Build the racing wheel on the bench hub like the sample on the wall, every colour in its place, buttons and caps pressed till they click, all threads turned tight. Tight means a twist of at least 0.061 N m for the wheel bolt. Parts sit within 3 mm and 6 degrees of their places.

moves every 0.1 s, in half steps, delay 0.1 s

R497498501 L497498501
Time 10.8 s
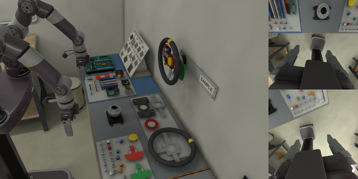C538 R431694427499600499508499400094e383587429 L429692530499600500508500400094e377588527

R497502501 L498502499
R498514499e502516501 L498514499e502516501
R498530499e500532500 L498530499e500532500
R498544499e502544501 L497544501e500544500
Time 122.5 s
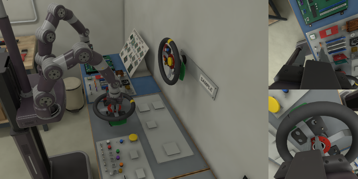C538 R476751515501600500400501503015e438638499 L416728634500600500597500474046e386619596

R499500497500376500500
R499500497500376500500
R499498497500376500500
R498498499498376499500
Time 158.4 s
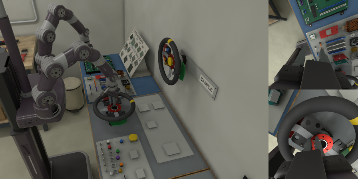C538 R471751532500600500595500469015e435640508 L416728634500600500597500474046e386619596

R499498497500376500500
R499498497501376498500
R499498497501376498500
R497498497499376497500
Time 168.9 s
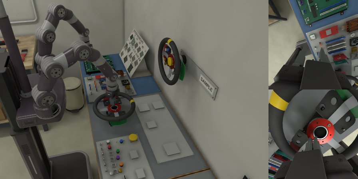C538 R471751532501600501460501408007e435639508 L416728634500600500597500474046e386619596

hold
hold
R499498497
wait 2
R499494497
R499484497
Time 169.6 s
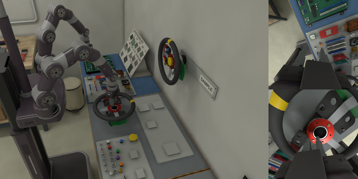C538 R471751532500600501460501408020e435639508 L416728634500600500597500474046e386619596

R497470490500492500500
R495452476500474500500
R493444454500454500500
R492448425500432500500
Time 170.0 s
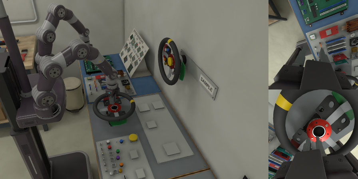C538 R471745530501600501468501405020e433635505 L416728634500600500597500474046e386619596

R487464400500420500500
R485482384498416499500
R484494377498416499500
R485500373497416501500
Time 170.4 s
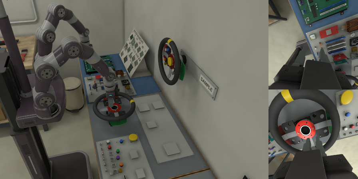C538 R469738512500600502520501402020e427627493 L416728634500600499597500474046e386619596

R483502372496414500500
R483506372496414498500
R483516374496414498500
R483530378496414498500
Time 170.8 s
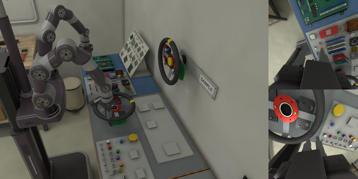C538 R465738486500600501573501432020e425625481 L416728634500600499597500474046e386619597

R483544383496414498500
R484554385496416498500
R485560394496422498500
R486564412496434498500
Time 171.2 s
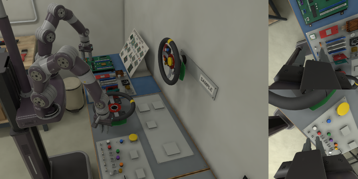C538 R462748460500600501600500493020e431631465 L416728634500600500597500474046e386619597

R488562435496450498500
R491554459498470499500
R493540480497484501500
R497526492
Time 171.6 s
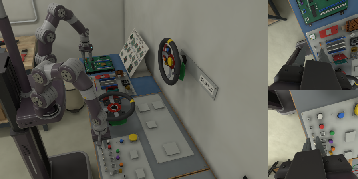C538 R460760448500600501597500524020e436639457 L416728634500600500597500474046e386619596

R498512499
hold
R498500499
hold
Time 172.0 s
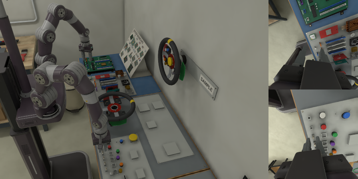C538 R460763448499600500597501526020e437641457 L416728634500600500597500474046e386619596

hold
hold
hold
hold
R497498501
hold
R497498501
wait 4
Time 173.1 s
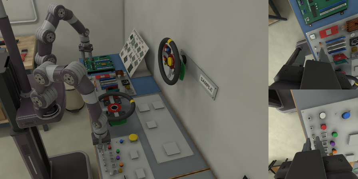C538 R460763448499600500597501526020e437641457 L416728634500600500597500474046e386619596

hold
R498504499501500498500
R498510499
R496516498
R496518498
R498514499
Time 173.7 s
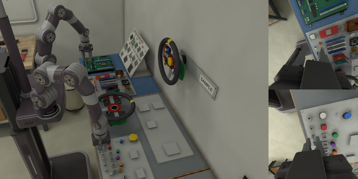C538 R460765448500600500597500526020e438642456 L416728634500600500597500474046e386619596

R498508499
hold
hold
hold
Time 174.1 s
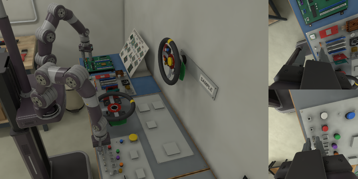C538 R460767448500600500597500526020e439644456 L416728634500600500597500474046e386619596

hold
hold
R500498500500500500480
hold
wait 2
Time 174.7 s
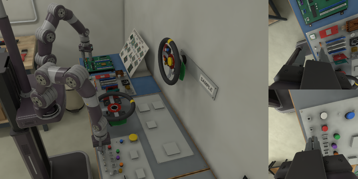C538 R460767448500600500597500526007e439644456 L416728634500600500597500474046e386619596

R498494499
R497484501
R497464501
R498438504
R501416513501494498500
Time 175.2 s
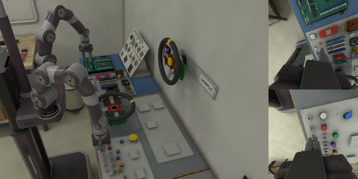C538 R460762448500600500597500526007e436638458 L416728634500600500597500474046e386619596

R506404533500480500500
R513406557502464501500
R521418580502448501500
R527434598502436501500
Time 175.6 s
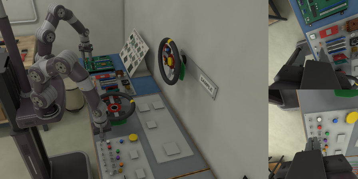C538 R462745454501600499592499538007e428628465 L416728634500600500597500474046e386619596

R531448610502430501500
R531464614502428501500
R531476619502428501500
R533488620502428501500
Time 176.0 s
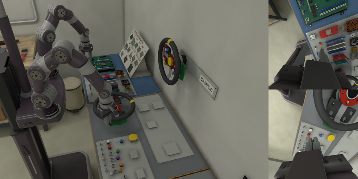C538 R469734478500600499559501581007e425624479 L416728634500600500597500474046e386619596

R532496621502430501500
R532502621503430499500
R532506621503430499500
R529516609503438499500
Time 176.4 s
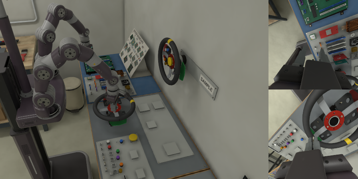C538 R476733500500600499519501598007e429626488 L416728634500600500597500474046e386619596

R523528592503450499500
R516538565503468499500
R509544536503486499500
R503538514
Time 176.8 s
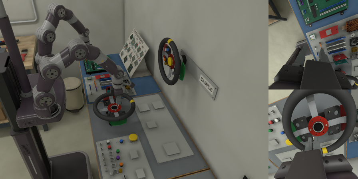C538 R481739520500600499482501598007e436635500 L416728634500600500597500474046e386619596

R500524504
R498512499
hold
hold
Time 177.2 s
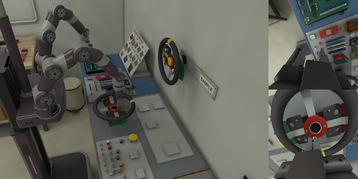C538 R482744521501600500482500598007e438637500 L416728634500600500597500474046e386619596

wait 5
R499498497
hold
hold
hold
R499498497
hold
hold
R499500497
hold
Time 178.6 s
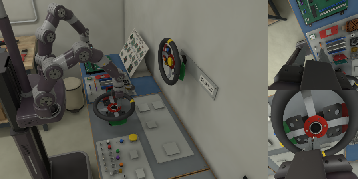C538 R482744521501600500482500598007e438637500 L416728634500600500597500474046e386619596

R500504496
R500506496
R499508497
R499508497
